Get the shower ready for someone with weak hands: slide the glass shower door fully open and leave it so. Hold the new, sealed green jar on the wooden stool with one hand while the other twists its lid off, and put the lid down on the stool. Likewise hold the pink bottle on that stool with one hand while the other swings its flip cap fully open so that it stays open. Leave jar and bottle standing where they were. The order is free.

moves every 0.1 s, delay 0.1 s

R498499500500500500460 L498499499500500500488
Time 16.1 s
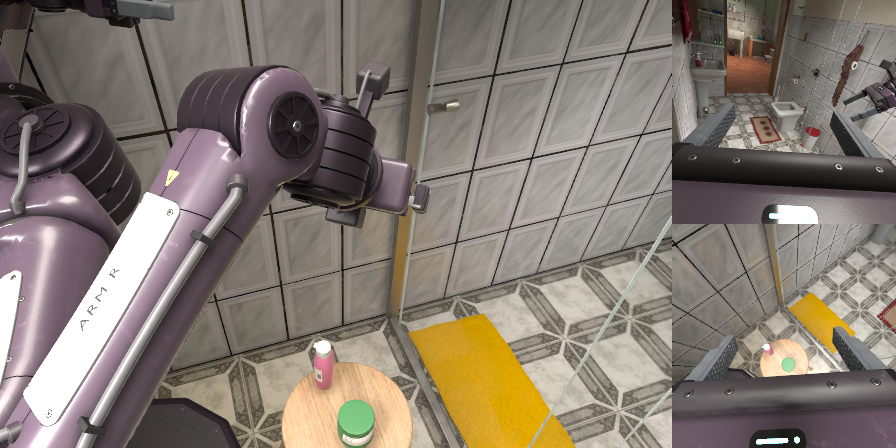C544 R512596363521573565595500469110e455577265 L448566436598507484485488402110e343624441

R500500502500500500460 L499500498
R502500506501500500460 L500501496
R505501514502501500500 L501504493500501501500
R509503522503502499462 L502507489500502502500
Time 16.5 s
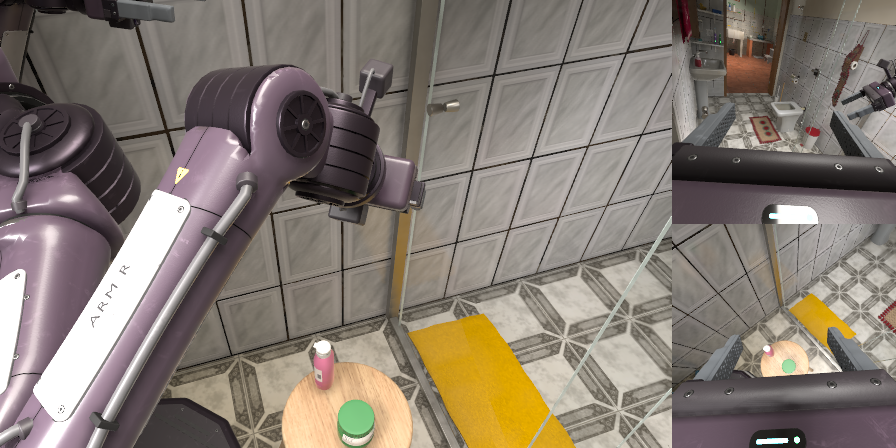C544 R513596365521573565595501469090e456577265 L449566435598507484485488402105e343624440

R513505532504504499500 L504510484500503503500
R517506540505505500500e538496512 L506513480500503503500
R519507545506505500500e542495516 L506514478500503504500
R519507547506505500500e543493520 L506515476500503504500
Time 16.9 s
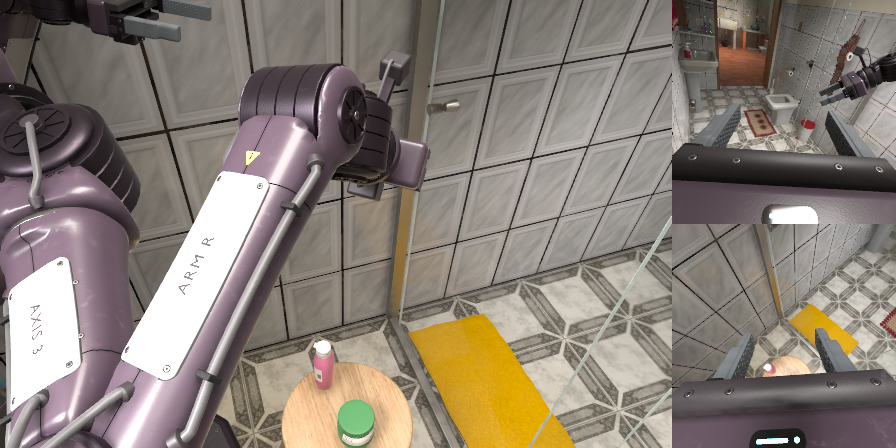C544 R519599381525569568593503464070e469575269 L451572428597512480481487403098e344625439

R518508548505506501500e545491525 L506515476500504504500
R517510547504507501500e545490531 L505515477501503505500
R517511547503507501500e543490535 L505516477501503505500
R516511547503507502500e540492540 L505516476501503505500
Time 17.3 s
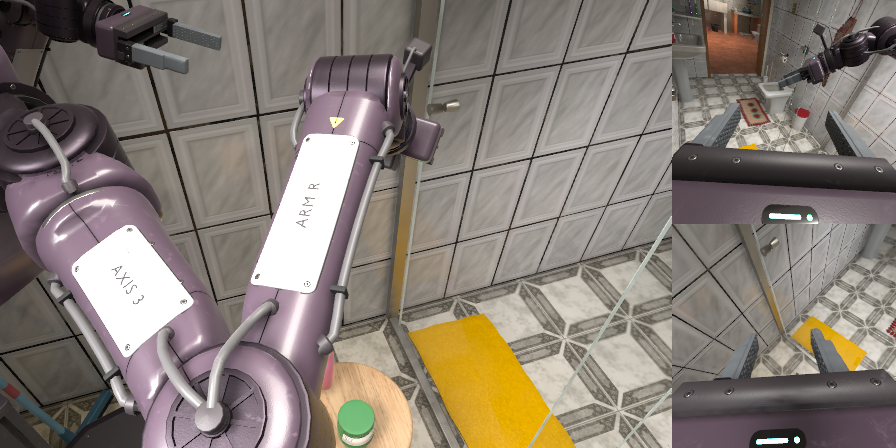C544 R528604402530565570589507456060e488571280 L455578417595519475478486404098e347626438

R515512547502508502500 L505517477502502505500
R515512547501509501500 L504517477502502505500
R514513547501509500500 L504517477502502505500
R514513548501508500500 L504517478502502505500
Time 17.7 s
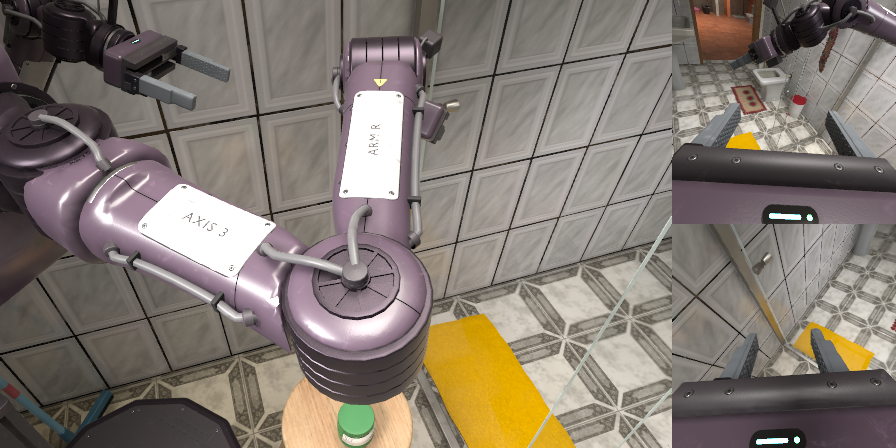C544 R535610423536565567583511445060e505568299 L458586407592527472475486404098e350626437

R513514547500509500500 L504517478503501505500
R512515547499509499500 L503517478503501505500e512501495
R511515547499509498500 L503518478503501505500e512502494
R511515547500509497500 L503518479504500505500e512500496
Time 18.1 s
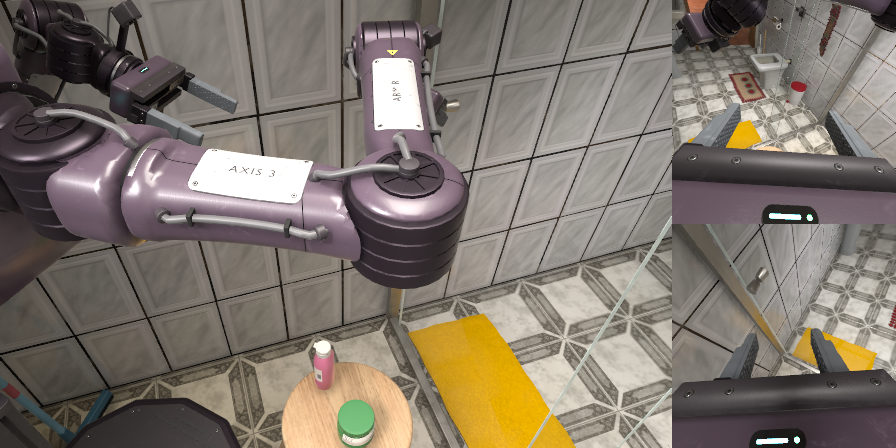C544 R541617445544565561575510435060e514568323 L461595398589536472475488404098e354627435

R510514547500509496500e502502560 L503518480504500506500e513500496
R510514547500510496500e497503562 L503519479504500506500e512499496
R509514547500509495500e491506562 L502520479505500505500e511499496
R508515547500509494500 L502519480505499505500e512500495
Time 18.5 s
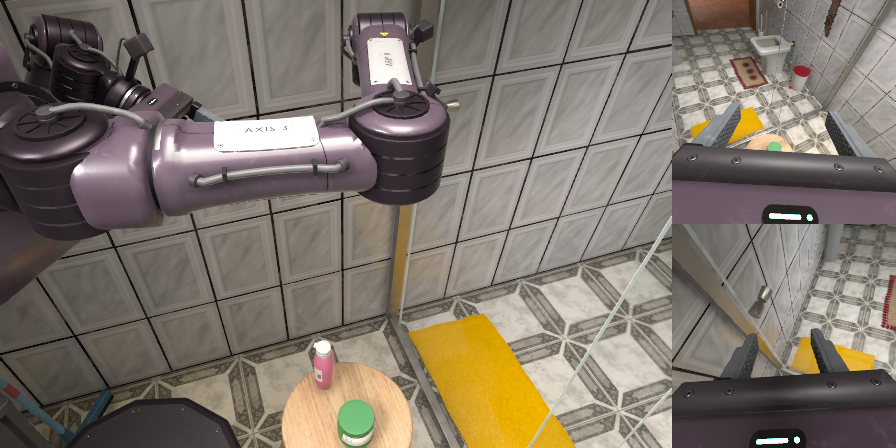C544 R546625466556563554566506425060e515569349 L463603389586545475476492403098e359627433

R507513546501509493500 L502519481505499505500
R506511544502508492500 L502518483505499505500
R504509537502507493500 L501516485504499504500
R503506528502505494500 L500512488503499503500
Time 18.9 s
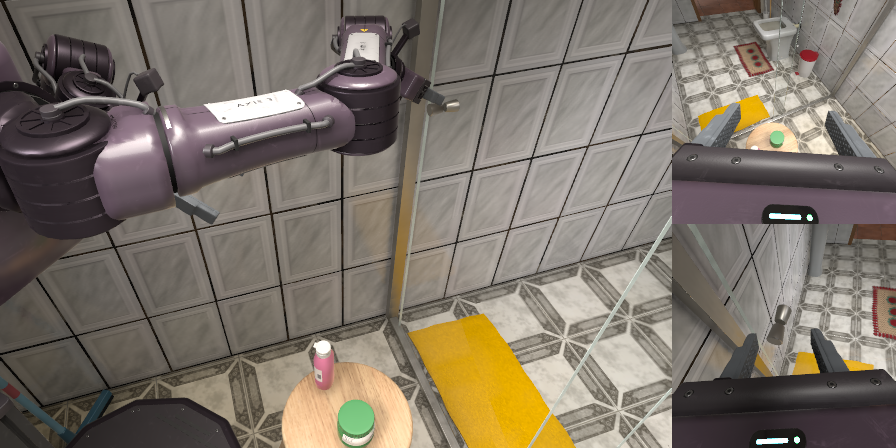C544 R549631486568556547556501417060e507573374 L465612381582553480478498403098e365626431

R501504518502503496500 L499507492503500502500
R500501509 L499503495502500501500
R500499503500501499500 L499501497
L499500499
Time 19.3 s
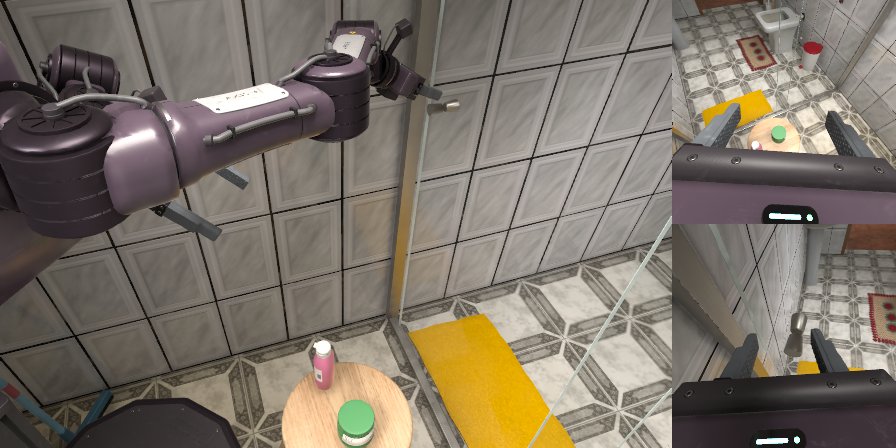C544 R550633493573552545553500415060e499576385 L465615378581556482479500402098e368626430

hold
hold
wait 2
R498498499
R497497498 L497499499
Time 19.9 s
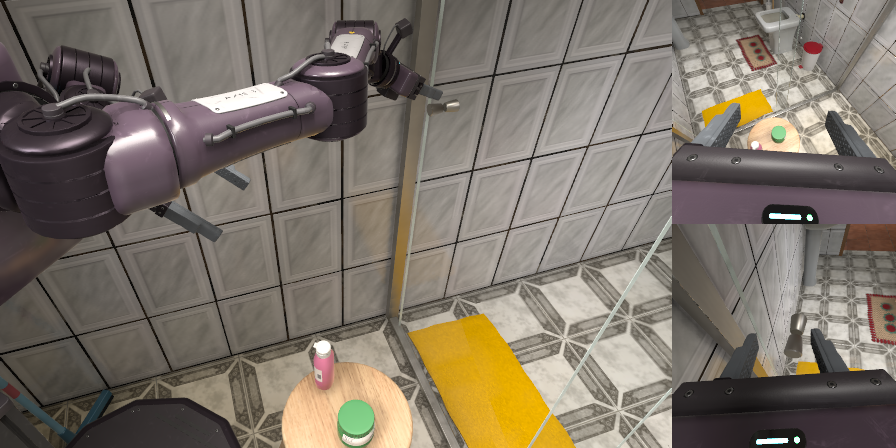C544 R550633494573552544552500415060e498576386 L466615378581556482479500402098e367626430

hold
L498499499
hold
hold
R499501499500500499488
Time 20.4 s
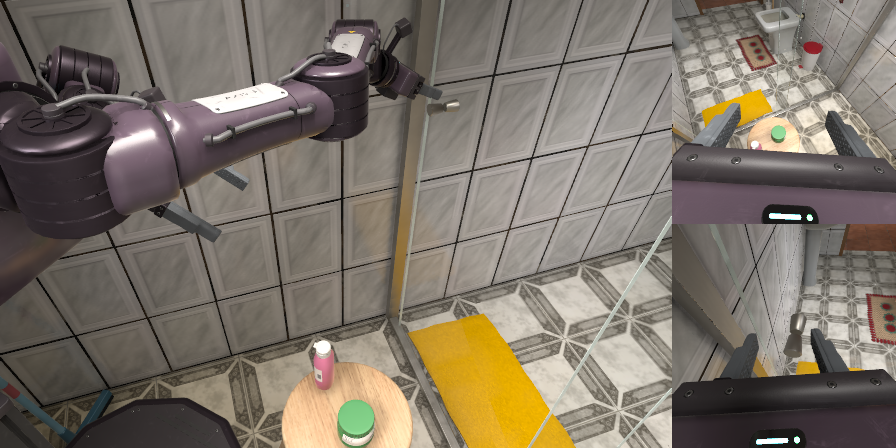C544 R550633493573552544552500415060e499576386 L465615378581556482479500402098e367626430

R501505498
R504511498
R506516498
R505520498
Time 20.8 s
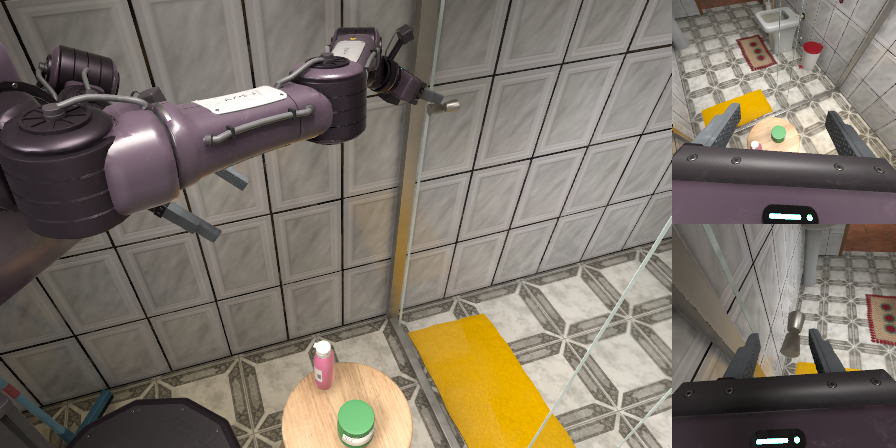C544 R552637493573552544552499415049e498578386 L465615378581556482479500402098e367626430

R503519498501500500472
R500515498
R499508498
R498507499
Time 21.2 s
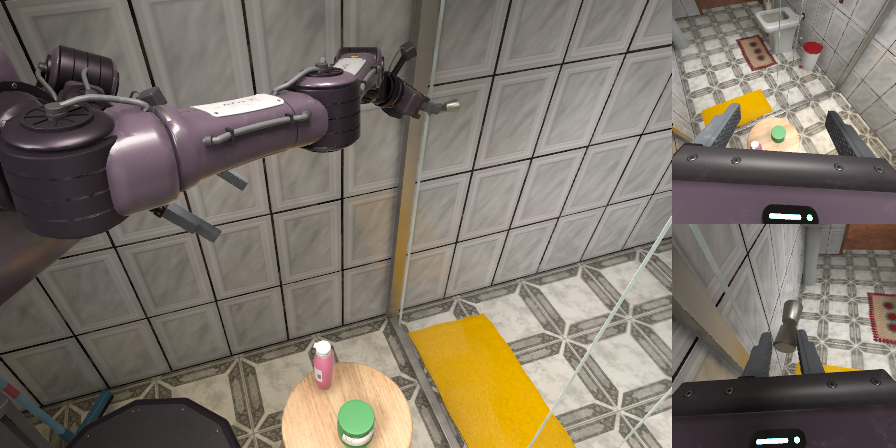C544 R553643493574551545552500415028e496581387 L465615378581556482479500402098e367626430

hold
R498507499499499501500
R498507499499499501490
hold
L499499500
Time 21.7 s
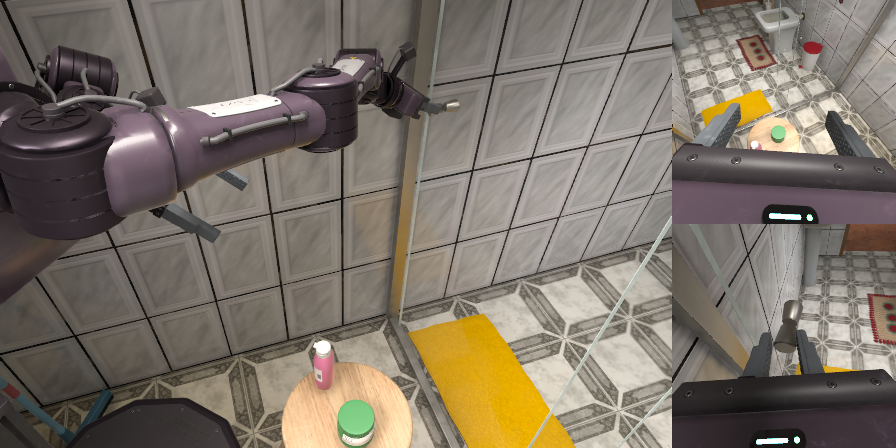C544 R553643493574550545552500415027e496582388 L465615378581556482479500402098e367626430

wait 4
R499507495
R501507490499500502500
R504507481
R507508470498501503500
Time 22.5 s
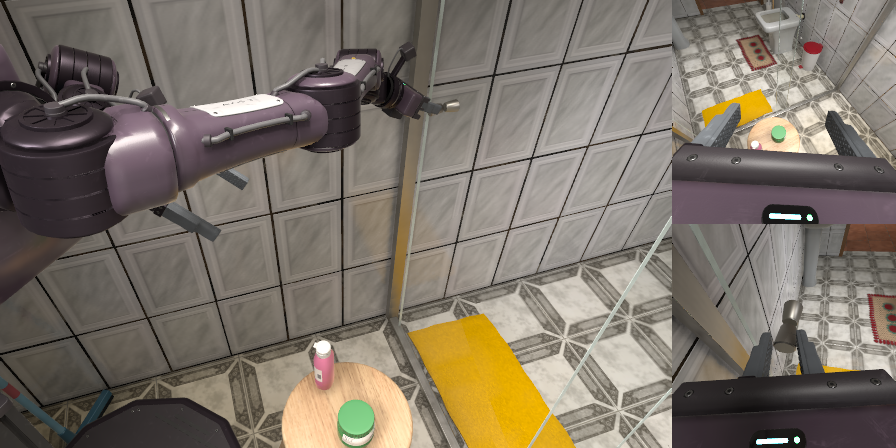C544 R553643493574550545552500415027e497581387 L465615379581556482479500402098e367626430

R512508455497501504500
R515508443497502505500
R518508435496504505500
R519509434496505505500
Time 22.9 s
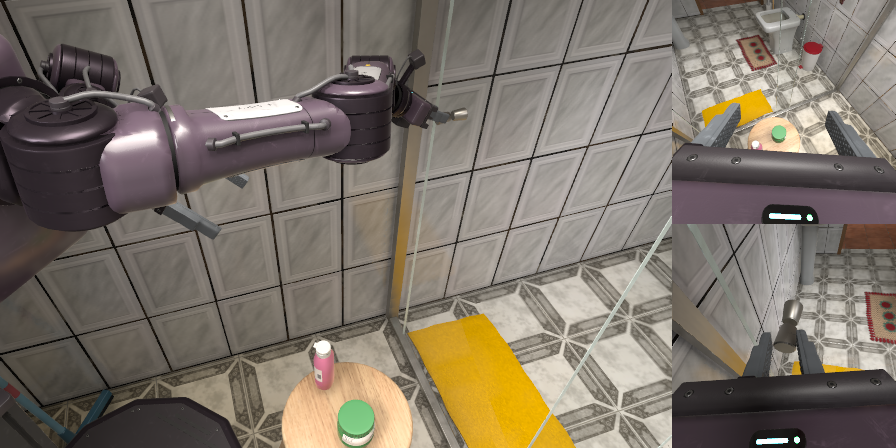C544 R557643481573552545552501415027e507579373 L465615379581556482479500402098e368626430

R518509437496506505500 L499499498
R517509442496506505500
R515509448496506505500
R514509452496506504500
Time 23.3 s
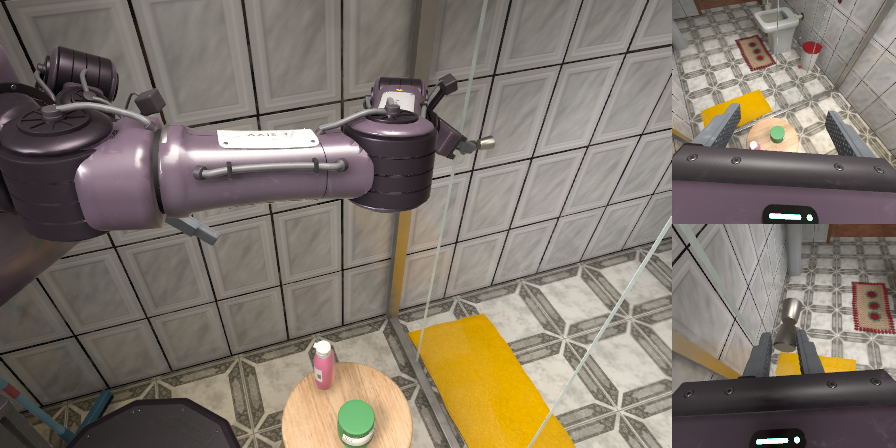C544 R566643454571557542550502413027e514576351 L465615377581556482478501402098e368626429

R514509452497506504500
R515510447497506504500
R517510441496507505500
R520510433496507505500
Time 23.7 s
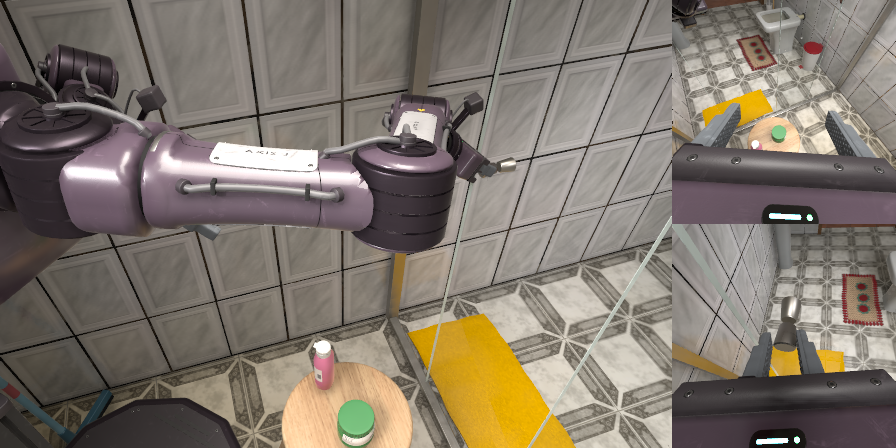C544 R571643436570560540548502413027e516573335 L465615379581556482479500402098e367626430

R521510429496508504500 L500499495
R522510427495508504500
R521511429494508505500
R519511434494507504500
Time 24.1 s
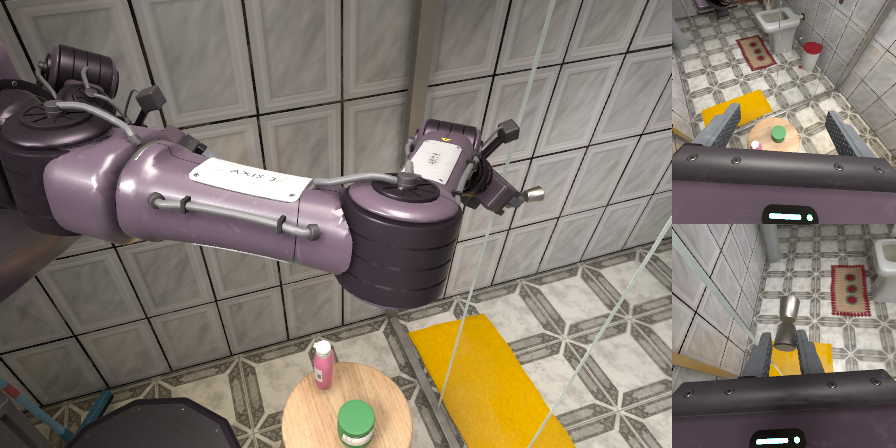C544 R579643413568564537545504411027e513571317 L465615378581556482478500402098e368626430

R517511441495504504500 L500500501
R515511446495505504500 L500500502
R514511451495505504500 L500500503
R513512454495505504500 L499500503
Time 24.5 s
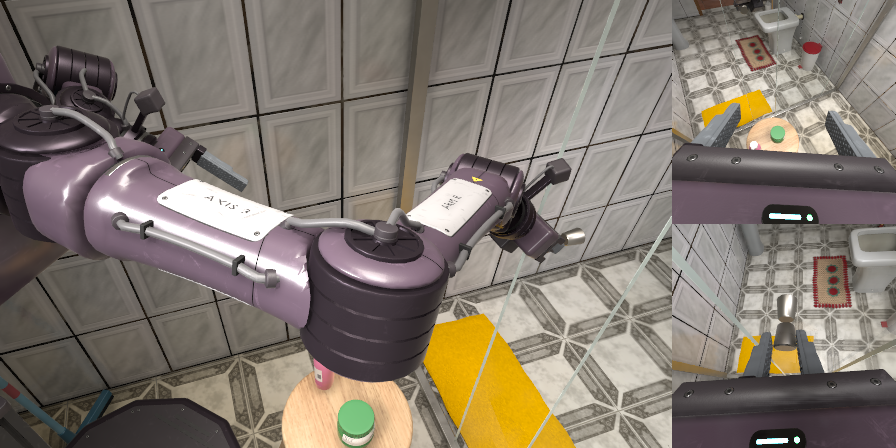C544 R587643387567567532540503408027e507569303 L465615377581556482478500402098e368626430

R512512457495505504500e493501489
R512512458e494502491
R511512461e495501493
R509512467496505502500
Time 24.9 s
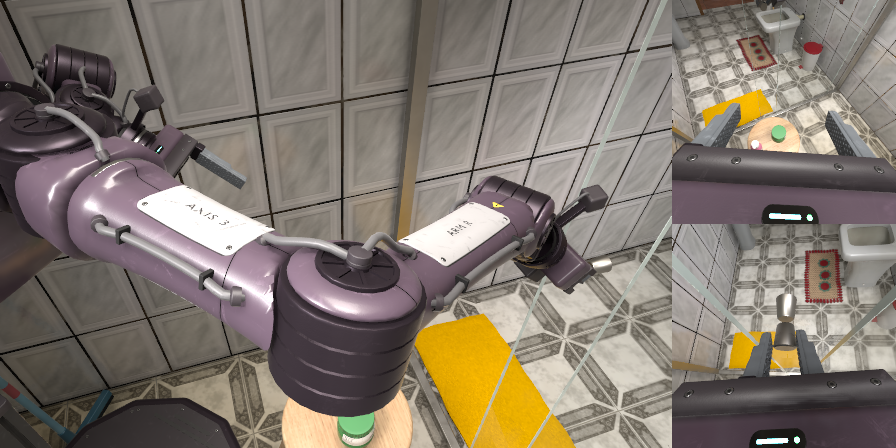C544 R592643373565570530539503408027e503568296 L464615379581556482479500402098e367626430

R507512475
R504512482 L501500500
R502512489
R502512489 L501500501
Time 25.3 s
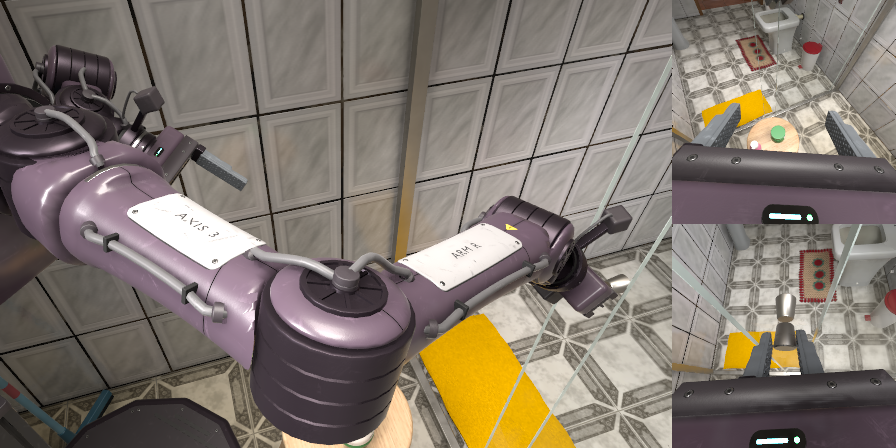C544 R595643365565570529538503408027e501568293 L465615378581556482478500402098e368626430

hold
hold
hold
hold
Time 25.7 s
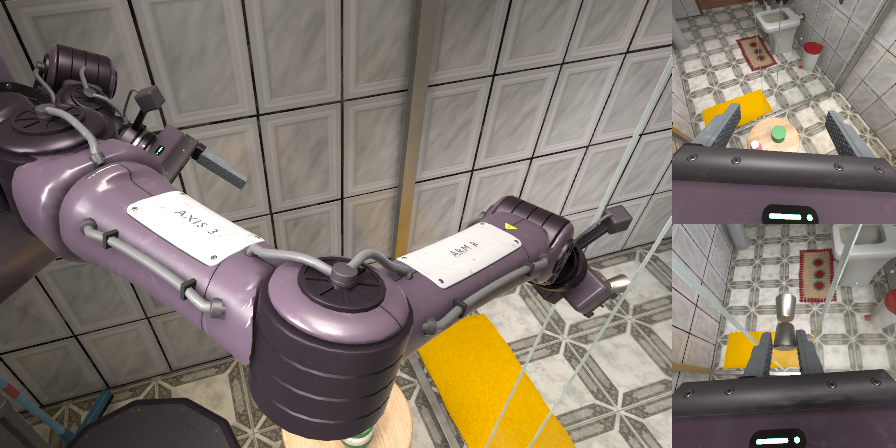C544 R595643365565570529538503408027e501568293 L465615378581556482479500402098e368626430

R502511490496504502517
R502510491 L501500499
R501508492
R501506493
R497500497
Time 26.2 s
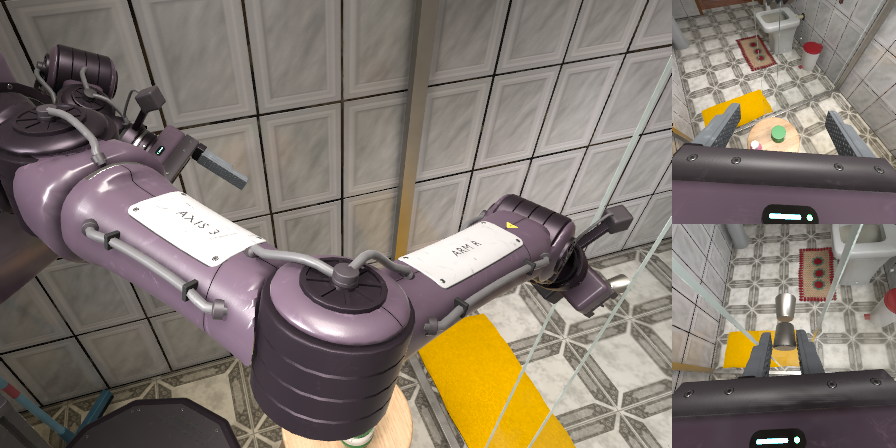C544 R595644364565571528538502407035e501568293 L465615378581556482478500402098e368626430

R491491499
R484486498501502500500 L496499500
R478484498503503501540 L496499499
R474481498506505504540 L498499499
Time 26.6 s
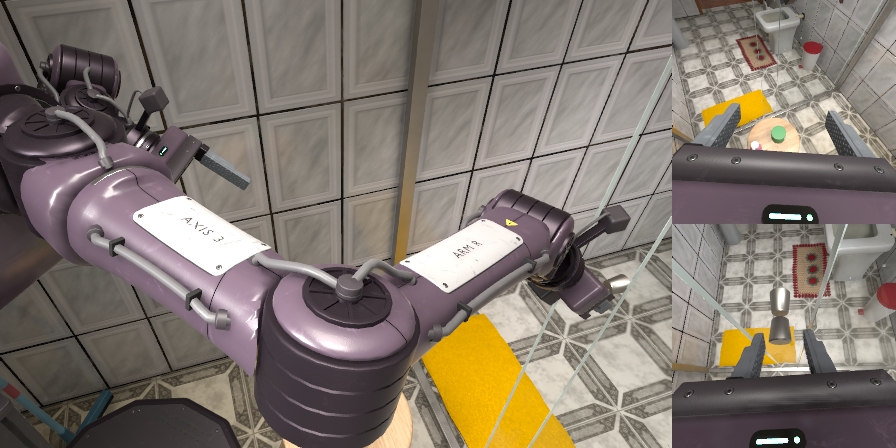C544 R592643363565572525535501406044e499567291 L466615378581556482479500402098e367626430

R473478498510508507535 L502500499
R474473500514511509500e486504486 L505500498
R475471502517514512500e489508489 L506500497
R476470503518517514500 L509501496
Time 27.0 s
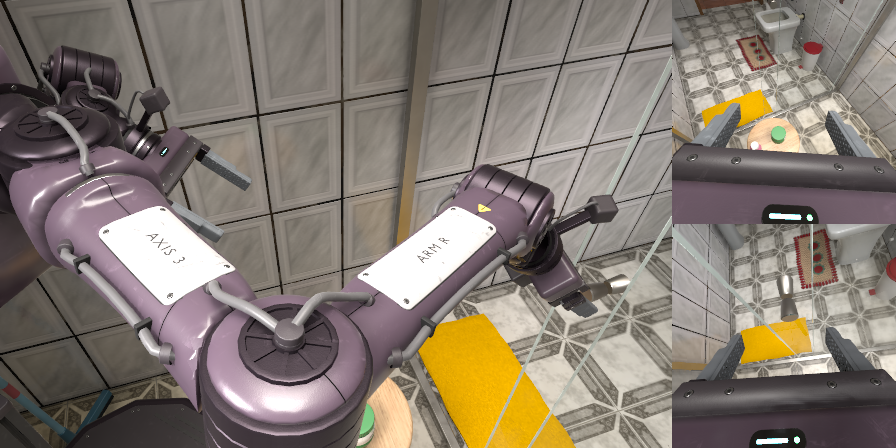C544 R581633362561574528522518404094e493567284 L467615378581556482479500402098e368626430

R476469504518518515500 L511501496500499500500e507500495
R475470505518519515500 L512500496
R475472505517519516500 L512500496
R474474504516519517500 L512500496
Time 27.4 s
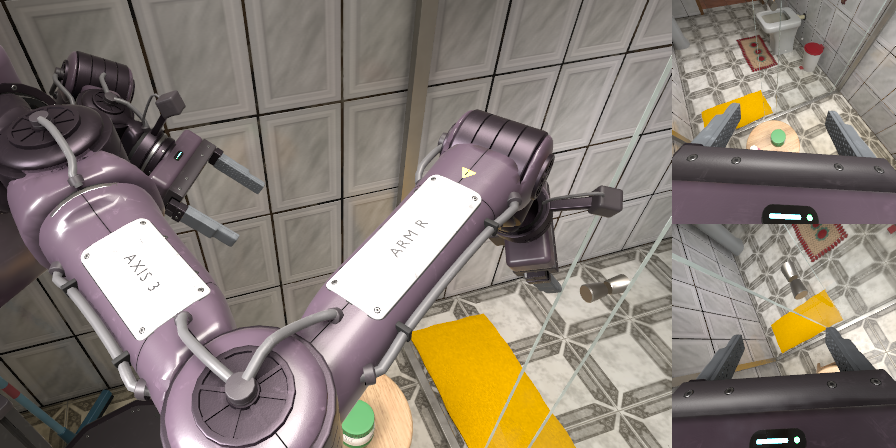C544 R570620364553578533490544411094e489570281 L472616376581556483479500402098e371625428

R474475504515520517500 L512501496
R473477504513521517500e504492502 L512501496500499500500
R473479504512521518500e503482502 L512500496e506497498
R472482504510521518500e502479502 L512500496e508496498
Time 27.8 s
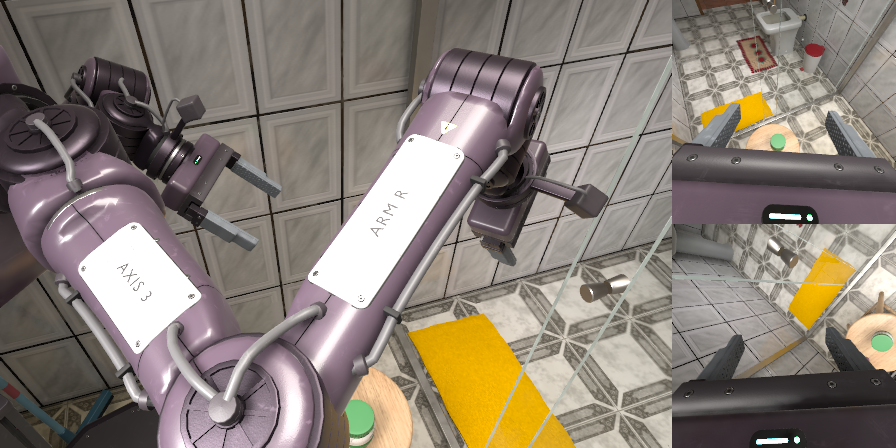C544 R560609365543583536452555431094e490570281 L478616375581556484480500402098e375623428

R472484504509522518500e502480503 L512500496e510496499
R472486504508522518500e502480504 L512500496
R472488504506523518500e502479504 L512500496500499499500
R471491503504524517500e502479505 L512500495
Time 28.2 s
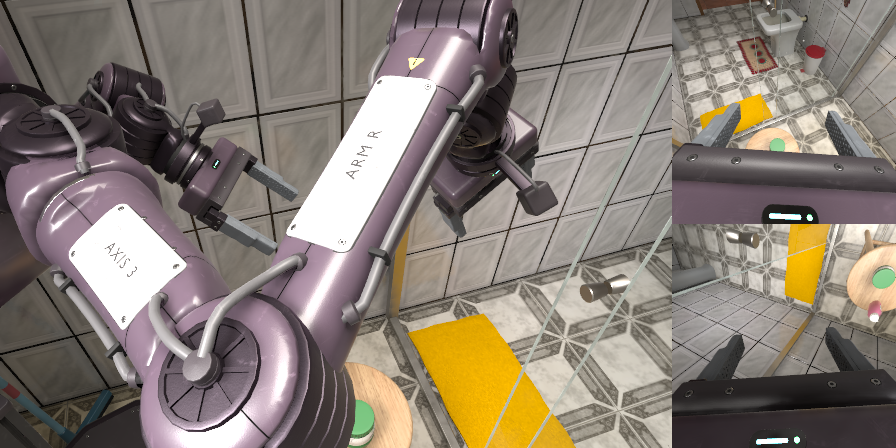C544 R548602367532588535420545461094e490561282 L484617373581556484480500402098e378622427

R471493502503524516500e500478505 L512501496
R472495502502524516500e498475505 L512500496
R472497501500525516500e499474507 L511500496500499500500
R471499501498526514500e499475508 L508500497
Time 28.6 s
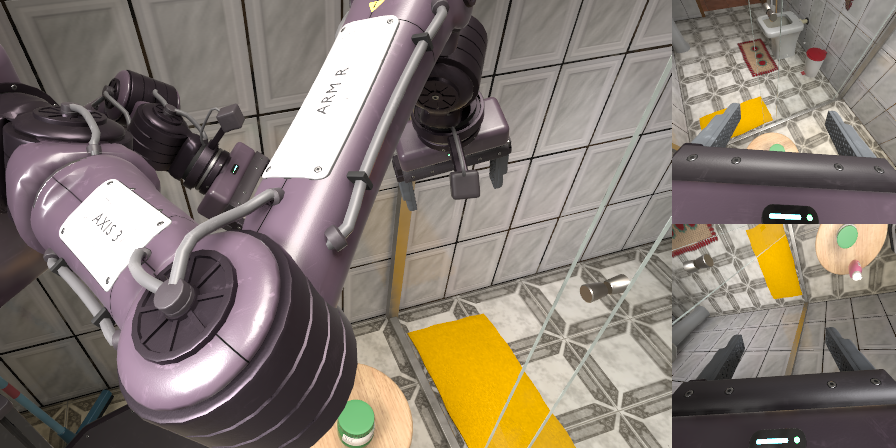C544 R536599368521593529403523496094e489550284 L491617372582556485481500402098e382619426

R472502501497526513500e499475510 L506500498
R472504501496526512500e497473511 L503500499
R472506500495526511500e495470513 L501499499
R472508500494526510500e494468516
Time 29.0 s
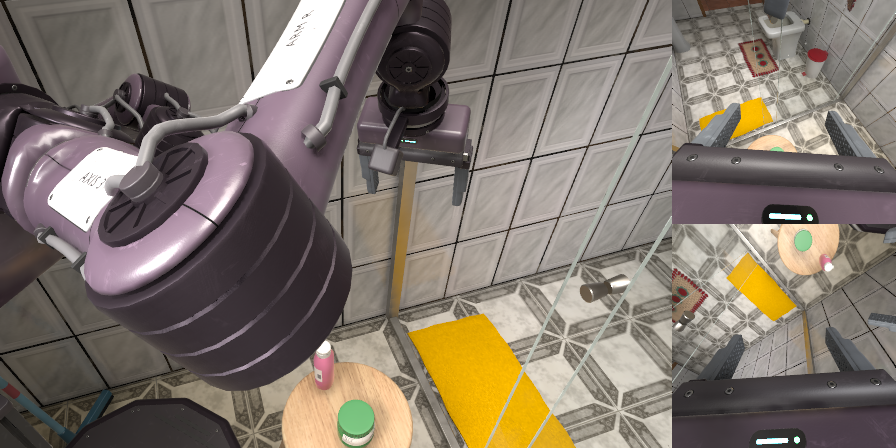C544 R524600368511598518406505535094e488539288 L494618371581556485482500402098e384618426

R474509499493525509500e494469518
R478508499494522507500e496475517
R482507499495518505500e498482515
R487505499496512503500e499488511
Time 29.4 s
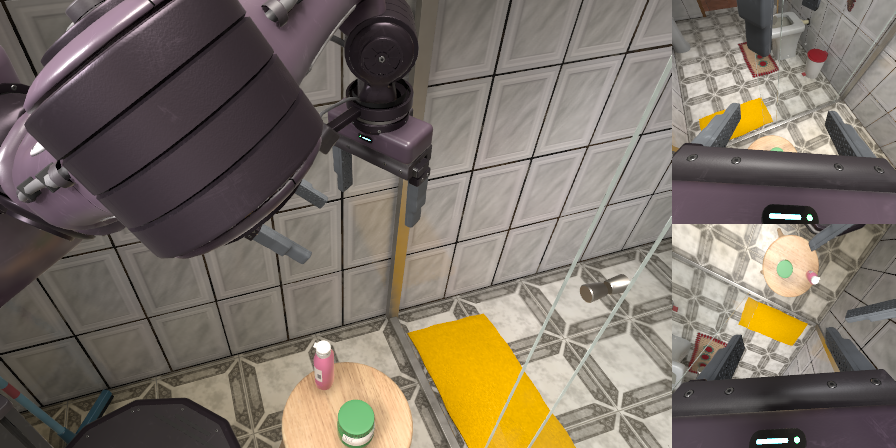C544 R513604368503600504426499567094e485526295 L494618371582556485482500402098e385618426

R492503499498507502500e499493508
R496500499499503501500
hold
R498499500
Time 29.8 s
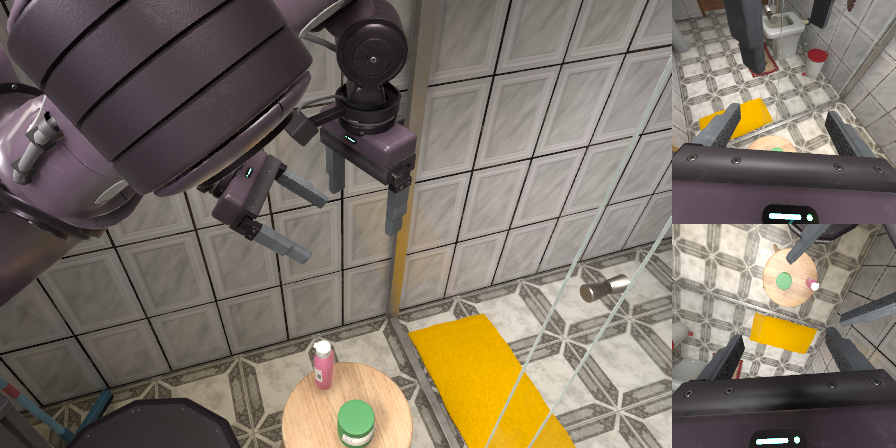C544 R510606368500600500435500576094e484522298 L494618371582556485482500402098e385618426

hold
hold
R498501499 L499501500
R498504499e501505501 L499504500e501503501
R499507500e500508501 L498507500e501508500
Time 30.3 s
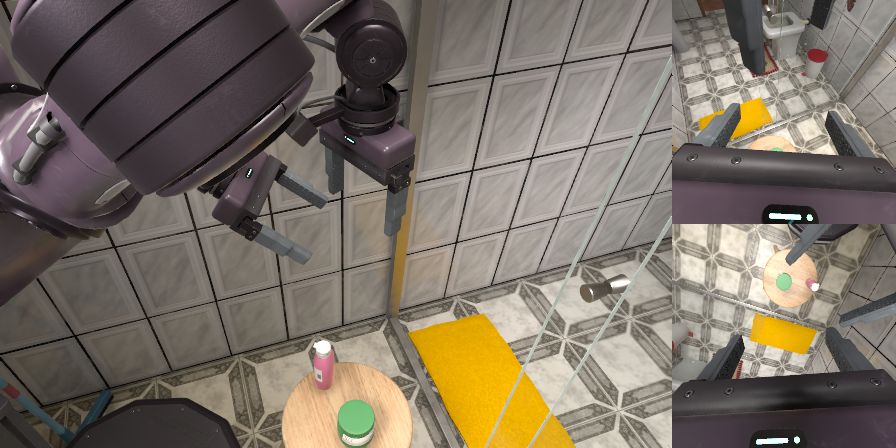C544 R510607368500600500435500576094e484522298 L495618371582556485482500402098e384618426

R499510500e500511501 L498510499e501512499
R499513500e501514501 L499513499e501514499
R498516499e501518501 L499517499e501517500
R498519499e501520501 L499519500e501519500
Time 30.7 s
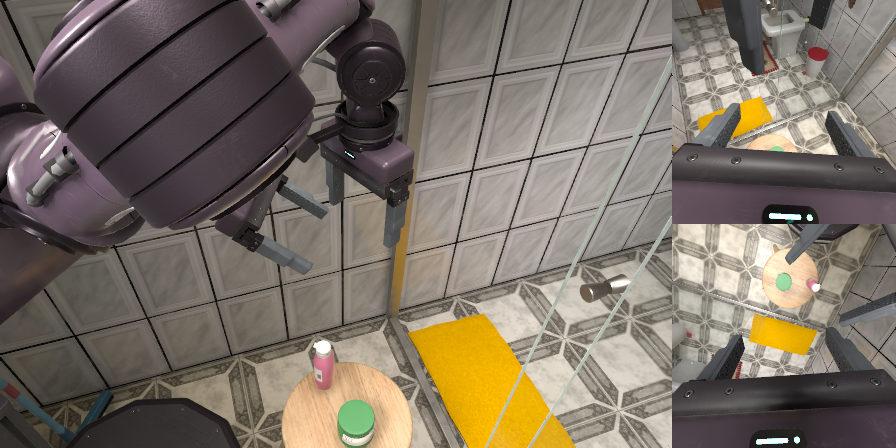C544 R510612368500600500435500576094e484527298 L495624371582556485482500402098e385623426

R498522500e502521501 L498521500e500520501
R499524500e503522501 L498524500e499520502
R499523499e503522501 L499524500e499520502
R498520499e502521500 L499521500e500519500
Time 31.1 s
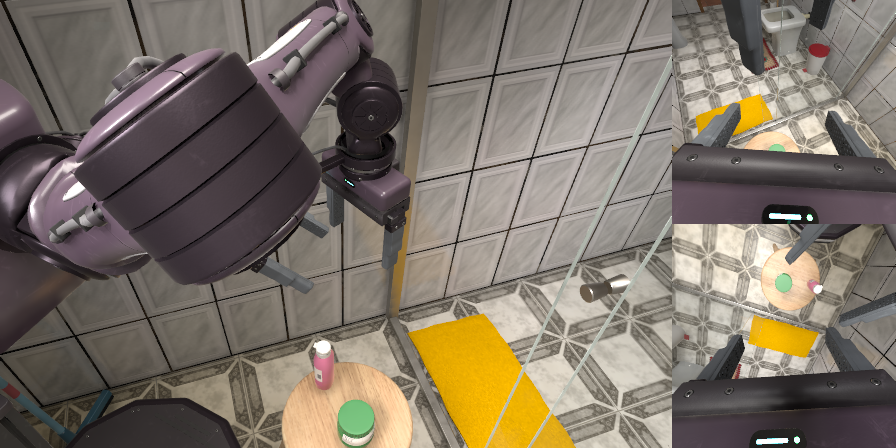C544 R510623368499600500435500576094e485536298 L494634371582556485482500402098e384632426

R498518500e501520501 L498518499e501519500
R499520500e501520501 L498519499e501520500
R499520499e501521501 L499520500e501520500
R499520499e501521501 L499520500e501520500
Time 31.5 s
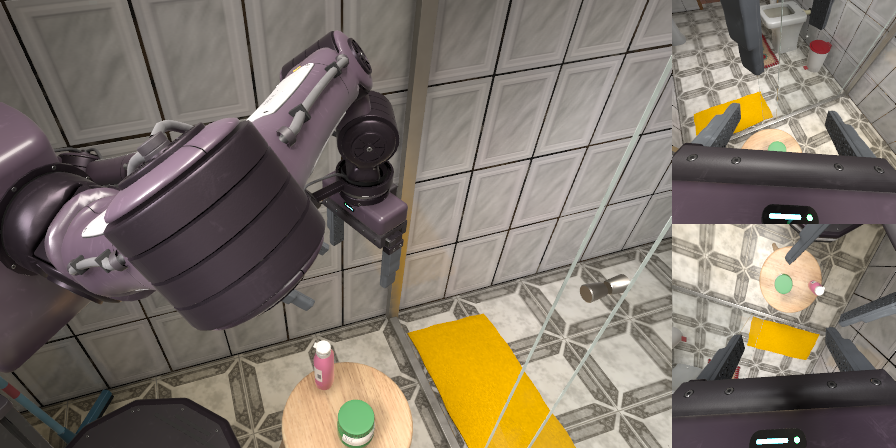C544 R510632368500600500435500576094e485545298 L494644371582556485482500402098e384641427

R498520500e501521501 L499520500e500521500
R498519500e501520501 L498519500e501521499
R498519499e501521501 L498519500e501520500
R499519499e501521501 L499519499e501520499
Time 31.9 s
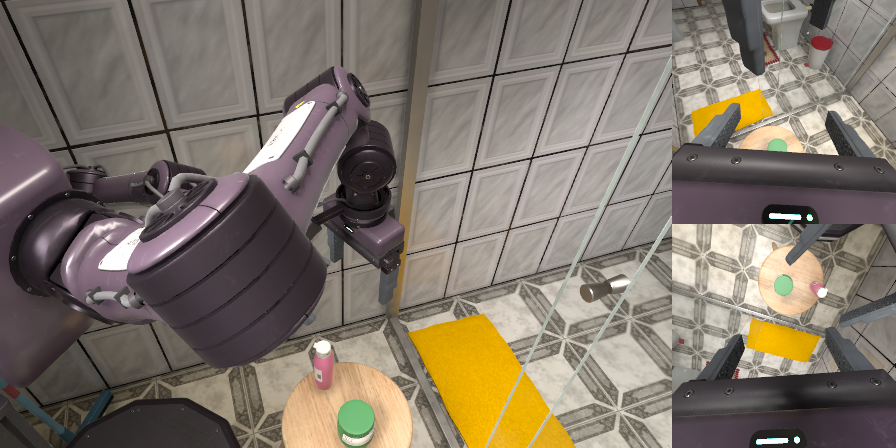C544 R510641368500600500435500576094e485555298 L494653371582556485482500402098e384650427

R499520500e501520501 L499520499e501520500
R499519500e501520501 L499520499e501520500
R499518499e501520501 L499519500e501520499
R498520500e501521501 L499520500e500520500
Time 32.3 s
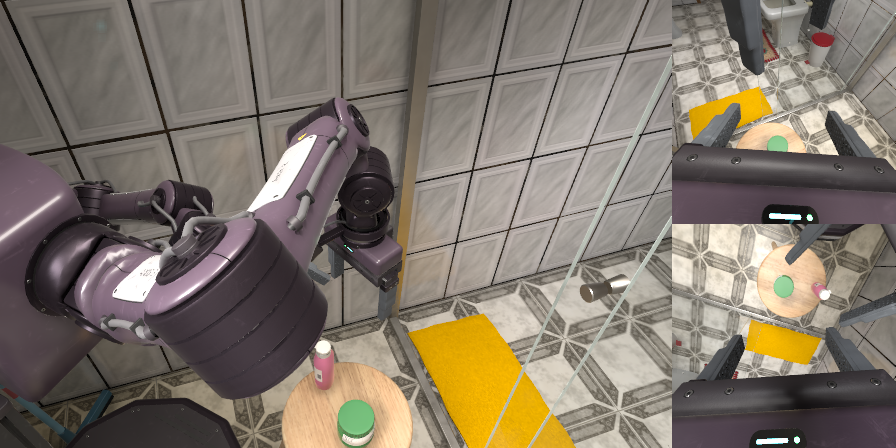C544 R510650368500600500435500576094e485564298 L495662371582556485482500402098e384659427

R498520500e501521501 L498520500e500520500
R499519499e501520501 L498519500e501520499
R499518499e500520501 L499518500e501519499
R499520500e501521501 L499520499e501519500
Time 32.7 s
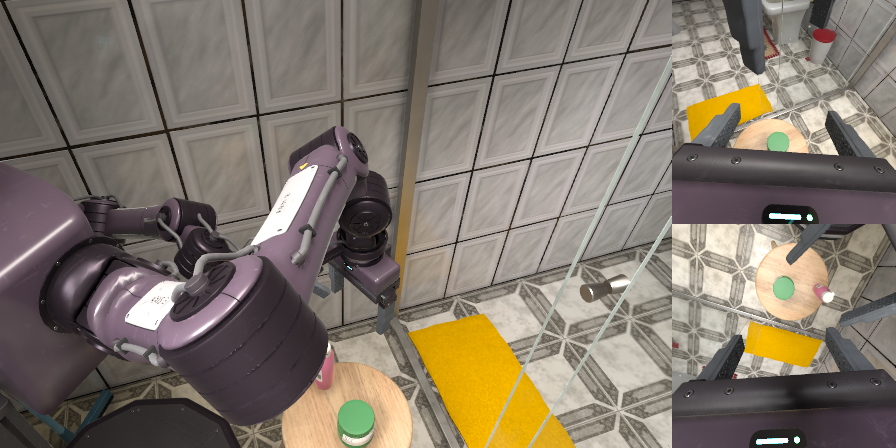C544 R510660368500600500435500576094e485573298 L494671371582556485482500402098e384668427

R499520500e501521501 L499520499e501520500
R499520500e501521501 L499520500e500521500
R498519500e501521500 L499519500e501521499
R498519499e501521500 L499520500e501521499
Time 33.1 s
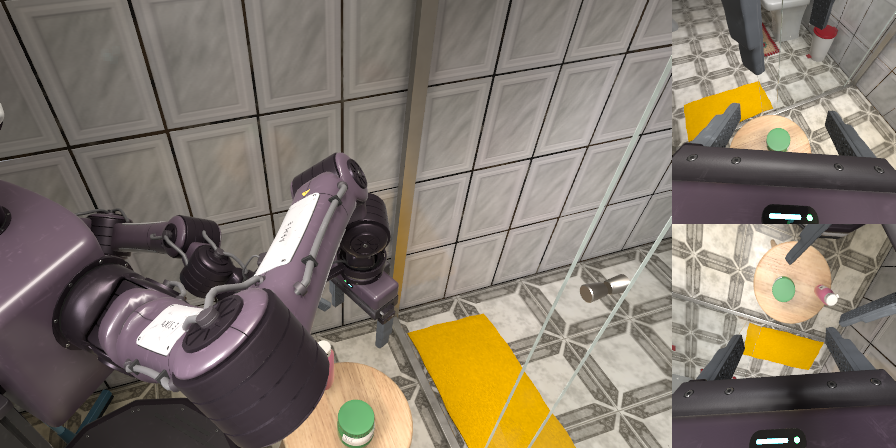C544 R510669368500600500435500576094e485582298 L494681371582556485482500402098e384678427

R499520499e501521501 L499520500e500520500
R499521500e501521501 L499521500e500520501
R499520500e501521501 L499520500e500521500
R499519500e501521501 L498520499e501521499
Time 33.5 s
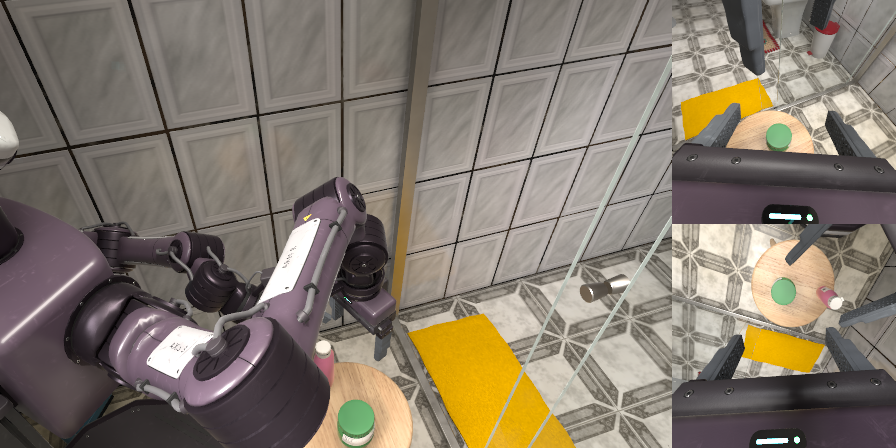C544 R510678368500600500435500576094e485592298 L495690371582556485482500402098e384687427

R499520500e501521501 L498520499e501520500
R499520499e501521500 L499519500e501521499
R499519499e501521500 L499519500e501520499
R498519500e501520501 L499519499e501520500
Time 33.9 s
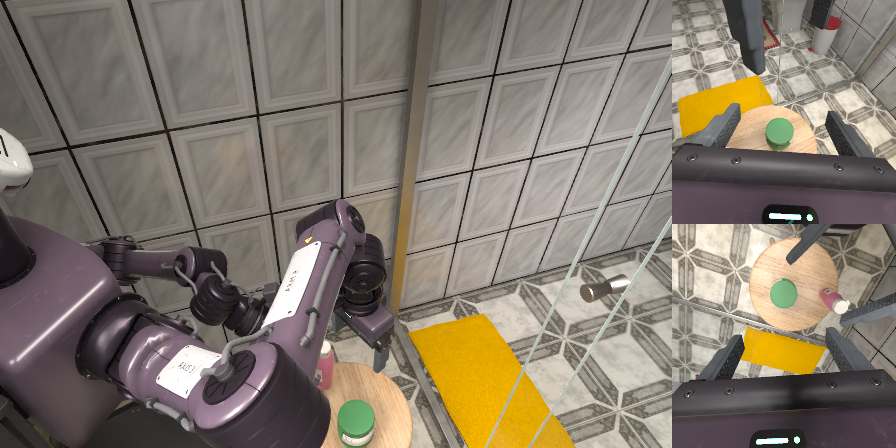C544 R510688368500600500435500576094e485601298 L494699371582556485482500402098e384696426

R498520500e501520501 L499520500e500520500
R499519500e501520501 L499519500e500520500
R499519500e501520500 L499519500e501520500
R499519499e500520500 L499519499e501520499
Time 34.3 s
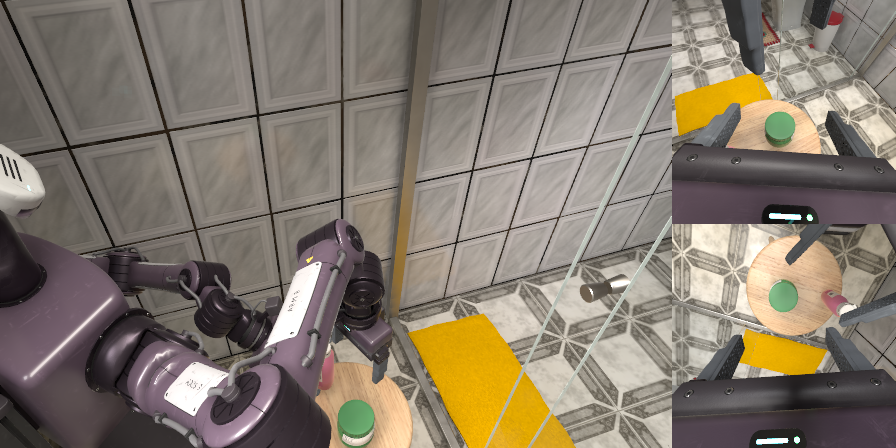C544 R510697368500600500435500576094e485610298 L494708371582556485482500402098e384705427

R499517499e500520500 L499517500e501520499
R499514500e499519501 L499515500e502520498
R499511500e499515501 L499511499e503516498
R499508500e500510501 L499508499e502511498
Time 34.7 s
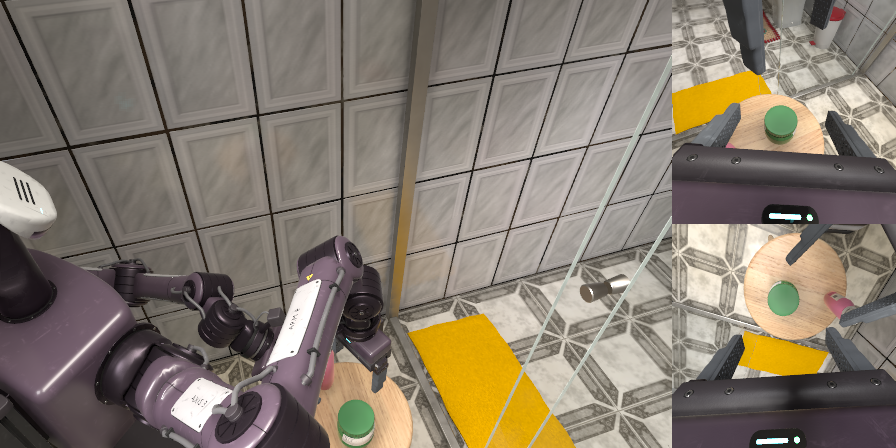C544 R510704368500600500435500576094e485619298 L494716371582556485482500402098e384714426

R499505500e501506501 L499505500e500505500
hold
hold
hold
hold
